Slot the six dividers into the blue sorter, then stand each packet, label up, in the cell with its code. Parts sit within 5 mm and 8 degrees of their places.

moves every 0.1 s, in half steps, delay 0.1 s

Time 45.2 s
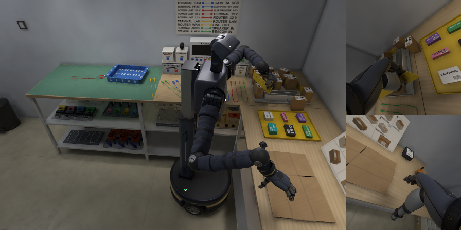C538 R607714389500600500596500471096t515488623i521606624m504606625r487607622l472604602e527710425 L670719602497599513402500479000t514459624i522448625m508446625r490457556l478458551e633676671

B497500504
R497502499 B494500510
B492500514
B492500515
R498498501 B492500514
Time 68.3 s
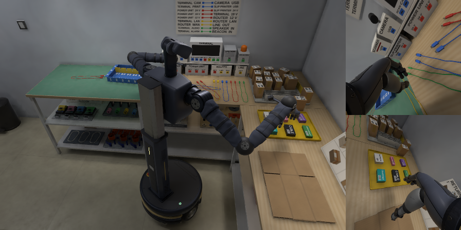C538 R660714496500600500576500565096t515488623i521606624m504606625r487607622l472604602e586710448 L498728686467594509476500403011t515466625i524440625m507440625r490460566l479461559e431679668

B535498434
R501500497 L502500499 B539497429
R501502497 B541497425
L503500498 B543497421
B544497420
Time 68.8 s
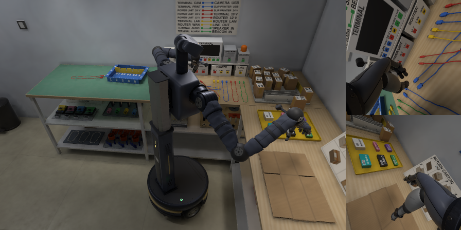C538 R660714464500600500590500544096t515488623i521606624m504606625r487607622l472604602e575711436 L553729689470594517452500412011t515466625i524440625m507440625r490460566l479461559e485679690

B545496417
B544496417
B543496421
B542497426
B540497429
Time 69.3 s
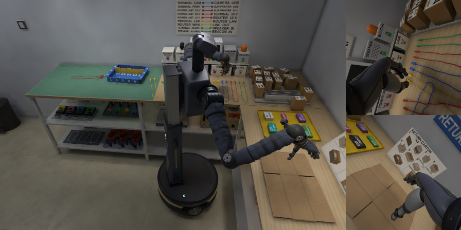C538 R650714428500600500599500515096t515488623i521606624m504606625r487607622l472604602e561711427 L615729675476594525428500431011t515466625i524440625m507440625r490460566l479461559e551679696

B537497433
B533498438
L497498499 B529498447
R498498501 B525498455
B520499464
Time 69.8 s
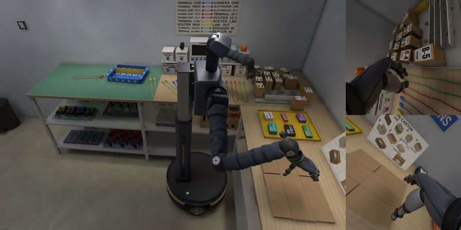C538 R636714404500600500600500492096t515488623i521606624m504606625r487607622l472604602e549711423 L658729652483594530414500449011t515466625i524440625m507440625r490460566l479461559e598679688

R501498502 L498500504 B514499474
B509499482
B504499490
R499498503 L497498502 B501499491
B500499481
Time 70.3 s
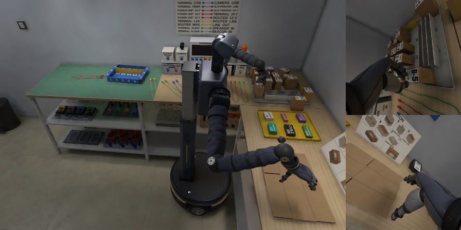C538 R631714397500600500599500485096t515488623i521606624m504606625r487607622l472604602e546710423 L670729644485594531411500455011t515466625i524440625m507440625r490460566l479461559e609679685

R498500501 L499500498 B500499465
R498502497 B500499452
R497502495 L501498495 B500499442
B500499434
B499499428
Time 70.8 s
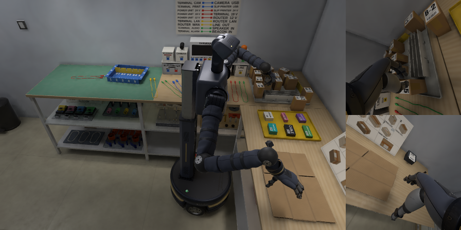C538 R605714387500600500595500470096t515488623i521606624m504606625r487607622l472604602e522710426 L682728624490594533405500470011t515466625i524440625m507440625r490460566l479461559e631679672

R498500501 L500500500 B499499425
B499499423
B500499425
B500499430
B500499438
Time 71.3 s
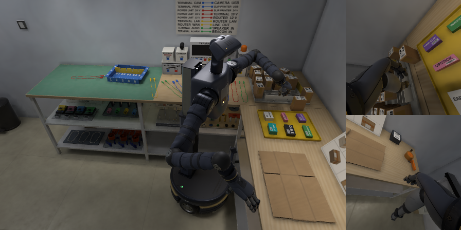C538 R557714378500600500583500445096t515488623i521606624m504606625r487607622l472604602e488711438 L696728585499594534400500497011t515466625i524440625m507440625r490460566l479461559e660679645

B499499448
R501498502 L499500503 B499499460
B499499472
R503498501 L500500504 B499499486
R504500500
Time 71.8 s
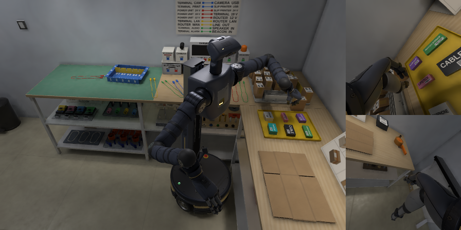C538 R529714380500600500574500432096t515488623i521606624m504606625r487607622l472604602e473710448 L698728562505594534401500512011t515466625i524440625m507440625r490460566l479461559e671679630

hold
R503498501
L500500500
hold
hold
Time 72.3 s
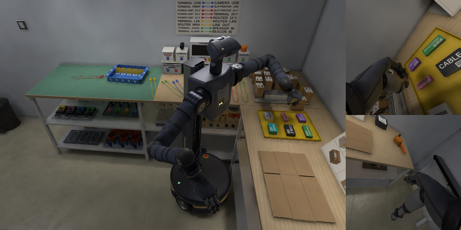C538 R529714380500600500574500432096t515488623i521606624m504606625r487607622l472604602e473710447 L698728563505594534401500512011t515466625i524440625m507440625r490460566l479461559e670679631

L514500508 B500500500
L532500518
L554500531
L571500543
L582498553
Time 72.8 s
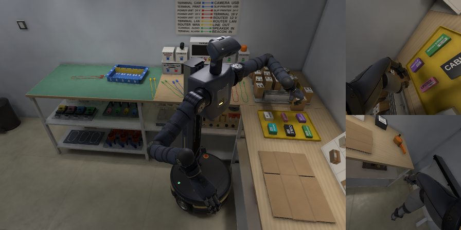C538 R529714380500600500574500432096t515488623i521606624m504606625r487607622l472604602e473710448 L707729567504594534401500512011t515466625i524440625m507440625r490460566l479461559e667679635

L584498561
L583498567
L580500570
L577500573
L575500576
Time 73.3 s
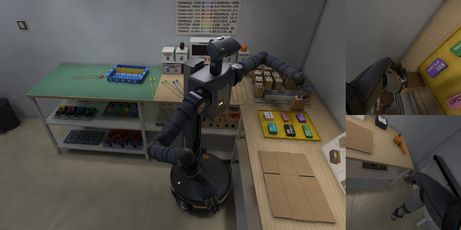C538 R529714380500600500574500432096t515488623i521606624m504606625r487607622l472604602e473710448 L728728584504594534401500512011t515466625i524440625m507440625r490460566l479461559e662678642

L569498579
L564498583500498500500
L562498586
L559500588
L555502591
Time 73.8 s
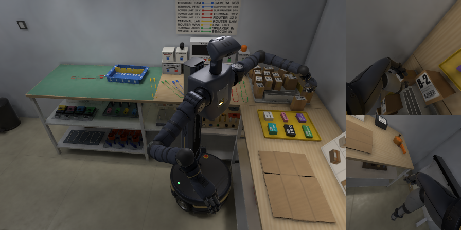C538 R529714380500600500574500432096t515488623i521606624m504606625r487607622l472604602e473710448 L746728606503594534401499511011t515466625i524440625m507440625r490460566l479461559e658677645

L551504591
L546508594
L541514594
L538524594
L536532593
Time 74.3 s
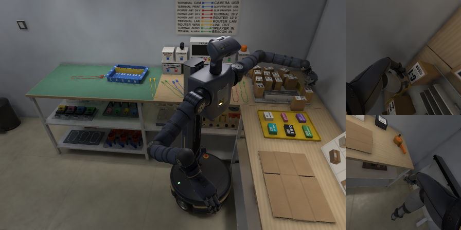C538 R529714380500600500574500432096t515488623i521606624m504606625r487607622l472604602e473710448 L759731631503594534401499512011t515466625i524440625m507440625r490460566l479461559e658677645

L532534591
L525530583
L518522564
L512516542
L505508520
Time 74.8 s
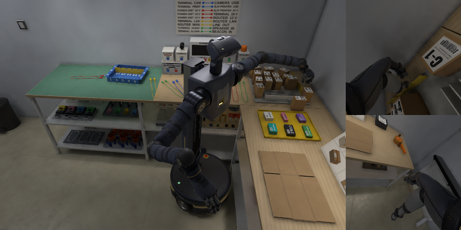C538 R529714380500600500574500432096t515488623i521606624m504606625r487607622l472604602e473710448 L765738652503594534401499512011t515466625i524440625m507440625r490460566l479461559e662679642

hold
hold
hold
hold
L501516497
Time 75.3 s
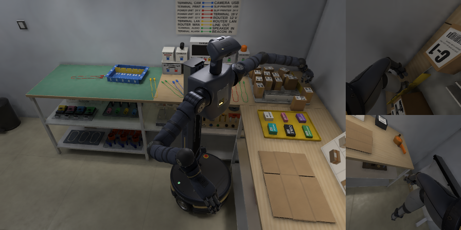C538 R529714380500600500574500432096t515488623i521606624m504606625r487607622l472604602e473710448 L766739654504594534401500512011t515466625i524440625m507440625r490460566l479461559e662679642

L500534496
L499554494
L497566495
L498564497
L499552498499498498500
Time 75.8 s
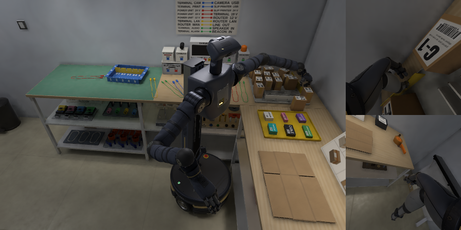C538 R529714380500600500574500432096t515488623i521606624m504606625r487607622l472604602e473710448 L765751653504594534401500511011t515466625i524440625m507440625r490460566l479461559e664682639

L499534498
L500518500
hold
L499502498
hold
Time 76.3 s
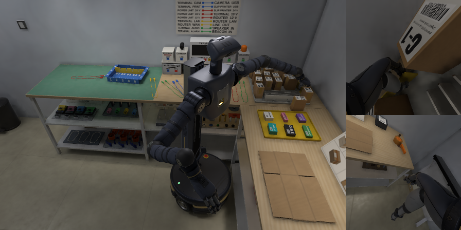C538 R529714380500600500574500432096t515488623i521606624m504606625r487607622l472604602e473710448 L765758652504594534401500511011t515466625i524440625m507440625r490460566l479461559e665684638

hold
Lt500495499i500503500m500504500
Lt500494499i500504500m500505500
Lt500495500i500504500m500505500
Lt500497500i500504500m500505500
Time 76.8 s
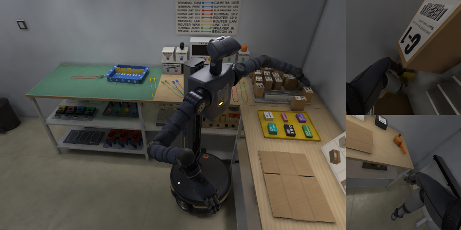C538 R529714380500600500574500432096t515488623i521606624m504606625r487607622l472604602e473710448 L765758652504594534401500511002t515461624i524443625m507444625r490460566l479461559e665684638

Lt500497500i500504500m500505500
Lt500501500i500504500m499500500
Lt500499499i500502500m500501499
Lt501488496i499503498m499506497r500500499l500499499
R501500502 Lt502478491i498508496m499511495r500500497l500500498
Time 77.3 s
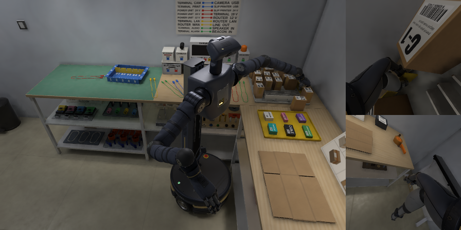C538 R529714380500600500574500432096t515488623i521606624m504606625r487607622l472604602e473710448 L765758652504594534401500511000t515461624i524447625m506446625r490460566l479461559e665684638

R511500510 Lt503473488i497511495m499513493l501500497
R522500521 L500496500r500500497l501500497
R540500539 L500488500m499513493r500500497
R555500556 L500478500r500500497l500500498
R566500565 L499458491r500500497l500500498
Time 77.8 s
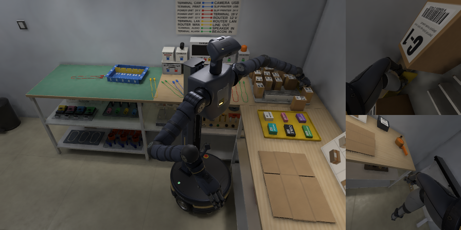C538 R537714387500600500574500432096t515488623i521606624m504606625r487607622l472604602e473712448 L765755652504594534401501511000t515459624i523447625m508447625r490460561l479461555e664683639

R568500569 L497440480
R568500569 L496420467r500499497l500499498
R568500566 L496412458
R568500566 L493410450
R569500568e502454476 L493414446r499499499l500499499
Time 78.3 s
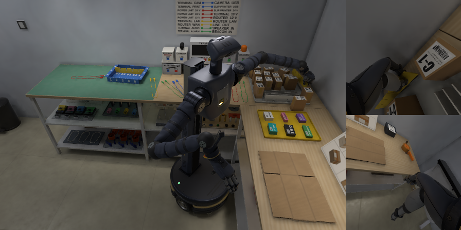C538 R556714406499600500574500432096t515488623i521606624m504606625r487607622l472604602e474708445 L764735643504594534401501511000t515459624i523447625m508447625r491459558l479460553e660678643

R568498566 L491430435
R562498560 L486450424
R547500546 L481472411r500499499l500499499
R532500530 L477486401
R516500514 L471494398
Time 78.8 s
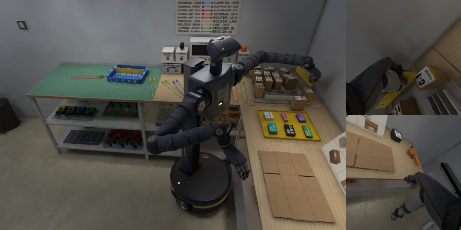C538 R570714420499600500574500432096t515488623i521606624m504606625r487607622l472604602e474689438 L760723622504594534401501511000t515459624i523447625m508447625r490458556l478458551e661678643

L466498399
L463498401
L460498400t503476489m497514492r500499499
L457498402
L453500404e522502475
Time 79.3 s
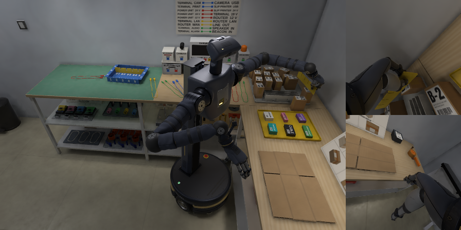C538 R570714420500600500574500432096t515488623i521606624m504606625r487607622l472604602e474688438 L750722595505594534401501511000t515459624i523447625m507447625r490457556l478458551e665679638

L449498409e522500475
L445496409e523500472
L440498413
L436498415
L434498418
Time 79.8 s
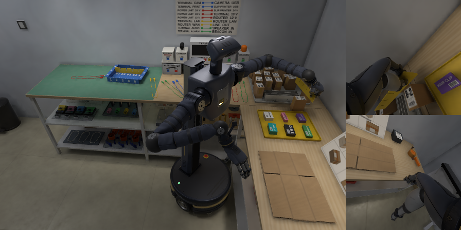C538 R570714420500600500574500432096t515488623i521606624m504606625r487607622l472604602e474688438 L735722572505594534401501511000t515459624i523447625m507447625r490457556l478458551e671680630

L431498421
L425500424
L421498428
L417498433e523502449
L415498437e522500444
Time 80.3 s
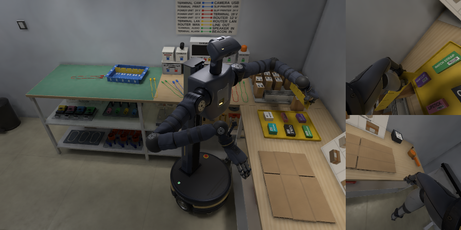C538 R570714420500600500574500432096t515488623i521606624m504606625r487607622l472604602e474688438 L715722552504594534401501511000t515459624i523447625m507447625r490457556l478458551e677682619

L412496441
L411498446
L407498451e518488437
Re500504500 L403498456e517452436
L404496462e513428436
